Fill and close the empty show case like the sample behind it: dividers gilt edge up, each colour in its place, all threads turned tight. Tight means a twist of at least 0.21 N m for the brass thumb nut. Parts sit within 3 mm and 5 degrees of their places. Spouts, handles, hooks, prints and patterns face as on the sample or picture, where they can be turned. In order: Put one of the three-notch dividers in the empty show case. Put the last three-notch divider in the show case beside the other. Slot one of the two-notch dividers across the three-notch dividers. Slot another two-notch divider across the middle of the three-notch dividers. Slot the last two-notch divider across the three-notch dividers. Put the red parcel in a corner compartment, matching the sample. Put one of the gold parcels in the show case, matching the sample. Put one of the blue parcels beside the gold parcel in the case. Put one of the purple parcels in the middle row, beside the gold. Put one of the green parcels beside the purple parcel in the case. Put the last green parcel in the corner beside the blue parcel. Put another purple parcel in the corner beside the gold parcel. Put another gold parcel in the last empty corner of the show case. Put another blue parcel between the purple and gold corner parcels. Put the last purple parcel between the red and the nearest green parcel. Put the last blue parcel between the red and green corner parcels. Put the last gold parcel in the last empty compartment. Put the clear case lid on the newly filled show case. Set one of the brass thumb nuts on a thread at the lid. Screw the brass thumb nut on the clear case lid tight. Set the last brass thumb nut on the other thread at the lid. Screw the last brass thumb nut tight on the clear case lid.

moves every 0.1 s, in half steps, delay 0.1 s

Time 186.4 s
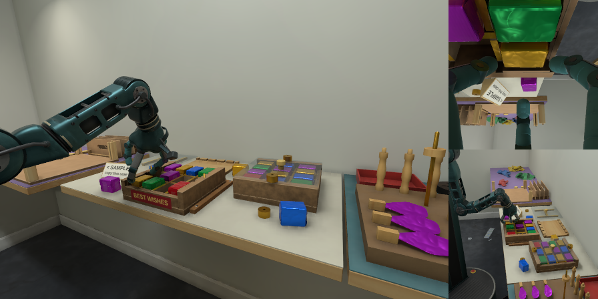C512 R437540397455586526419474447067t500457652i537521653m465520652e407514329

R577466466495522496500
R594480459495526496500
R602490456495532496500
R602494456494536495500
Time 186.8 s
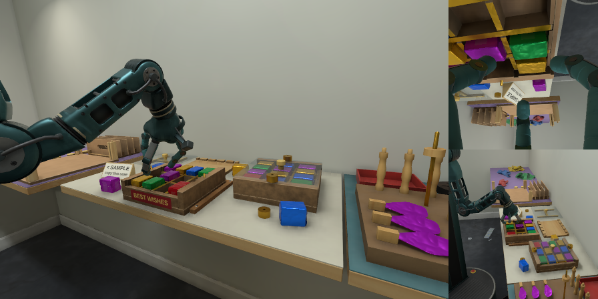C512 R458536389464587532409475467072t500455652i538522652m461522653e414513331

R600496455494538495500
R600500455497540495500
R600500455500542494500
R601500458500544494500
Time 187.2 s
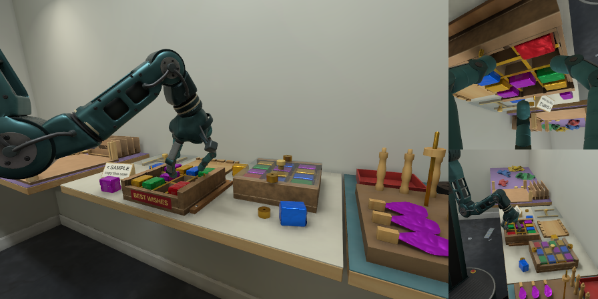C512 R477536380476589539403477492072t500455652i538522652m461522653e421511332

R601500458500544497500
R599500456501544498500
R599500456504542498500
R602502456507542498500
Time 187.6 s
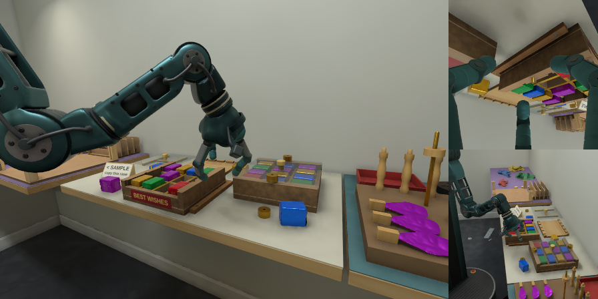C512 R500536371490588546405477523072t500455652i538522652m461522653e431508331

R602502456508540499500
R600502455507536501500
R599506456507532501500
R596510459507528501500
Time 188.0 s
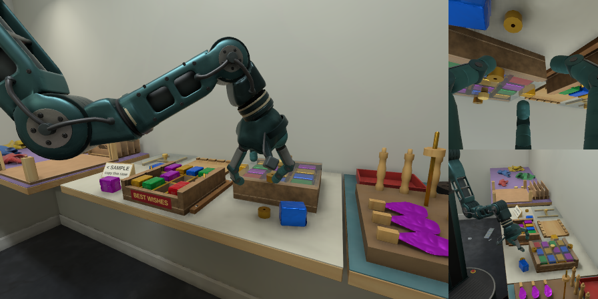C512 R525537360504585553417474548072t500455652i538522652m461522653e443503329

R577516466506520500500
R556518475503514500500
R528512490
R508504497
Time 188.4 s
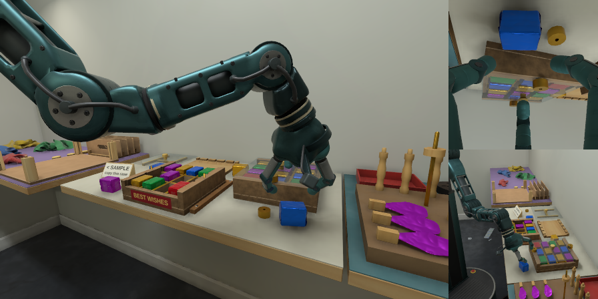C512 R535540356508583555421472554072t500455652i538522652m461522653e452497327

hold
hold
hold
R501520511500504500500
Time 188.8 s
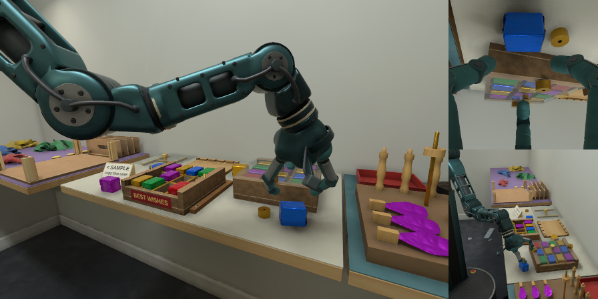C512 R535540356508584554421472555072t500455652i538522652m461522653e451497327

R501538520500506500500
R500540516
R499532507t500502500i498499500m502499500
R500526500t500504500i495497500m505497499
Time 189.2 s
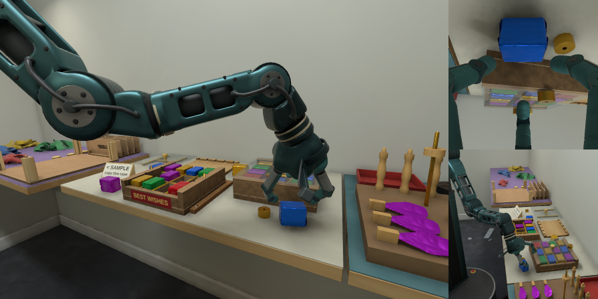C512 R535548359510584554422472557072t500456652i538522652m462522653e451498329

R500520500t500502500i498499500m502499500
R500510500t500506500i495497500m505497500
R500504500i496497500m504498500
Rt500505500m505497500
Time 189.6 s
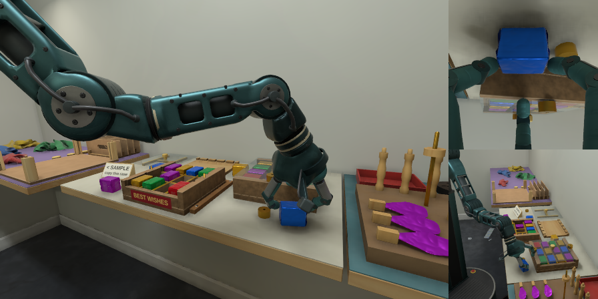C512 R535550359510584554422472557061t500461652i534519653m466519653e451498329

Rt500501500i499499500m505497500
Rt500502499i497499499m502499499
Rt500506499i492495498m506496498
Rt500511497i487492496m511494496
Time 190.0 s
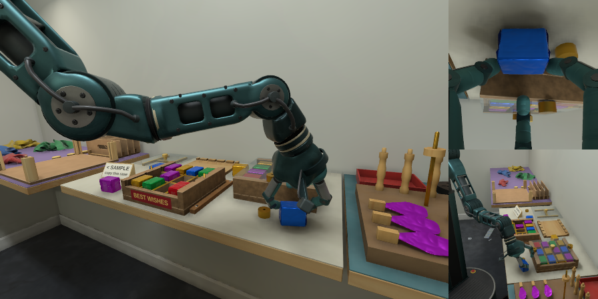C512 R535551359510584554422472557055t500462652i532519652m472516651e451498329

R500496500t500512497i485491495m512493496
R500484500t500513497i485491495m510494497
R497466503498498499500m505497498
R486440509496490499500
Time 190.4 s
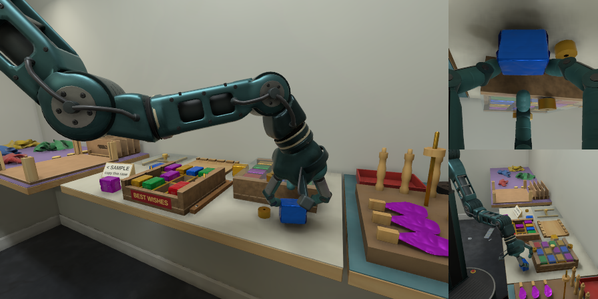C512 R535545359509584553421473556045t500464652i532518652m483510648e450498329

R469422518496482499500
R446422532493476499500
R425436546491472498500m499501501
R410456554493466499500
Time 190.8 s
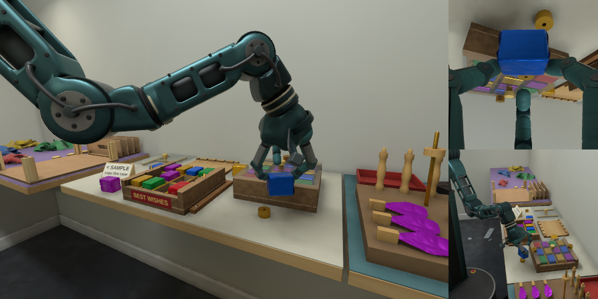C512 R522530367502587550412478542045t500464652i532518652m483510648e447500331

R403474559492462501500
R401486559492460501500
R401494559494458500500
R401498559497456503500t500511497i486492496
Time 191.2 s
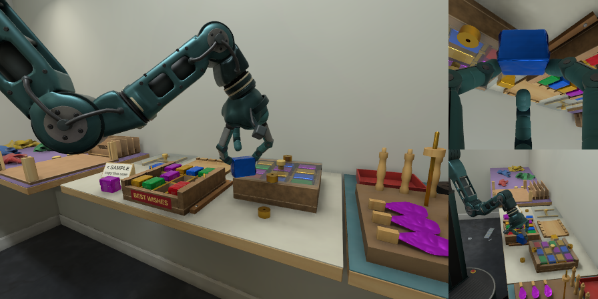C512 R503528378490589544404480519045t500464652i532518652m482510648e438505336

R401500562497454503500
R402500561499454504500m499501500
R401500559500456506500
R401500559502458504500
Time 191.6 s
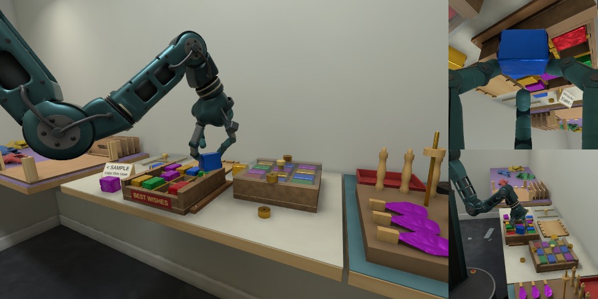C512 R481528390474589536403478487046t500464652i532518652m482511648e430507339

R401500559503458505500
R401502559505462507500t500512497i485492496m501499500
R403504559505466507500
R403510559505468507500i485491495
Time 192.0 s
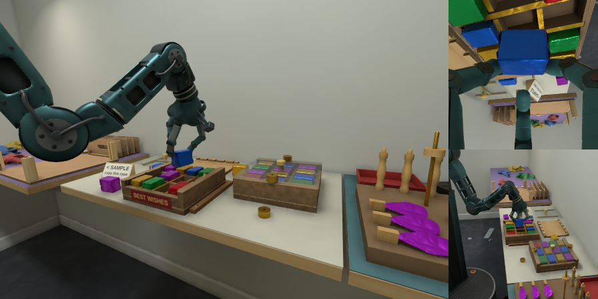C512 R459528403461588529412475459046t500464652i532518652m482510648e424509343

R406516556508472507500
R425524544506480505500t500511497i485492496
R450528530505488504500i486492496m499501500
R476520516503494503500t500510497i487493496
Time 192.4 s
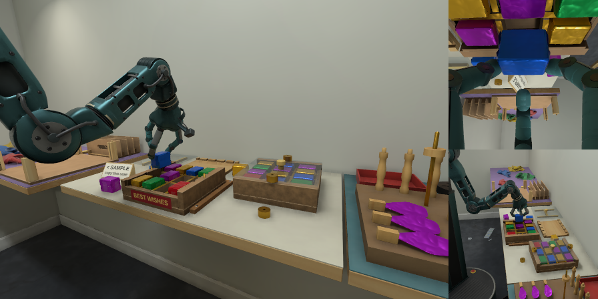C512 R442533413454585525421474445045t500464652i532518653m483510648e418510344

Rm498501501
R501500498
hold
Ri486492496m501500500
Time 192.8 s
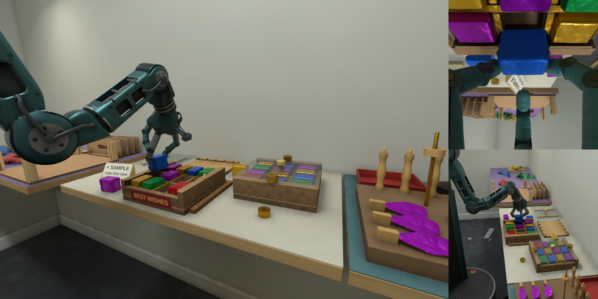C512 R441534414453585525422474444047t500464652i532518653m481511649e417510343

hold
R500500500
R500502500
R499506502
R499512502
R500518500i487493496m499501500
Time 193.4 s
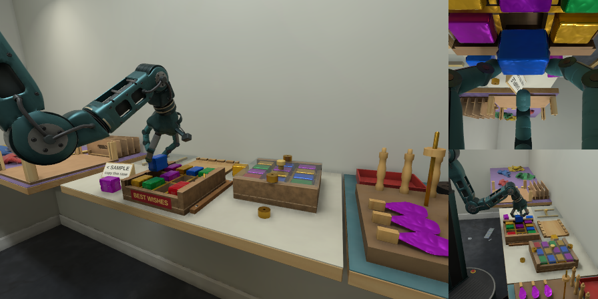C512 R441535414453585525422474444046t500464652i532518653m482511649e417510343

R501524498
R501526498
R500526500
R500524500i486493496m501499500
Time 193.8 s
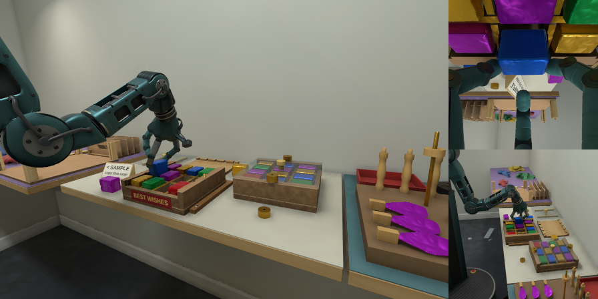C512 R441540414453585525422473444047t500464652i532518653m481511649e416511341

R500520500t500511497i485492495
R500514500
hold
Ri486493496
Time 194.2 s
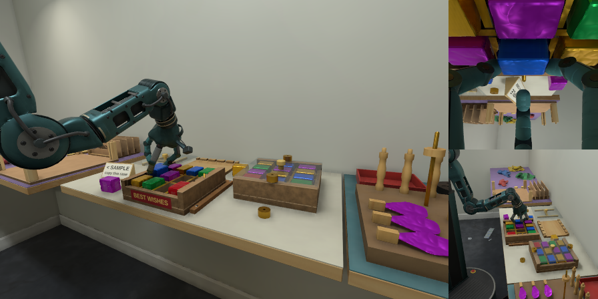C512 R441544414453585525422474444046t500464652i532518652m482511649e415511340

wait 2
Rt500505499i493496498
Rt500499500i499500500
Ri501500500m499501500
Rt500499500i501501500m498501500
Rt500499500i502501500m497502500
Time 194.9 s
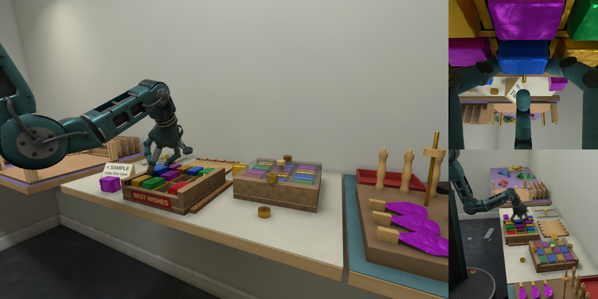C512 R441544414453585525422474444049t500462653i533519653m481511649e415511340

Rm498501500
R500498500t500497500i503502500m497502501
R500494500t500498500i501501500m492505502
R500486500t500499500i500500499m489506503
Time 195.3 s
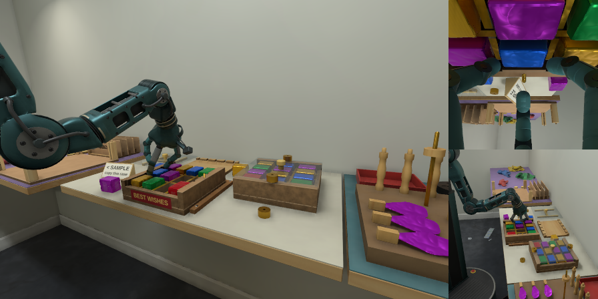C512 R441543414453585525422474444054t500460653i535520653m478512649e415511341

R500474500t500501500i499499500m489506502
R498462499506512508500
R493456496519532524500
R484458494525546538500t500495500i504502500m493504501
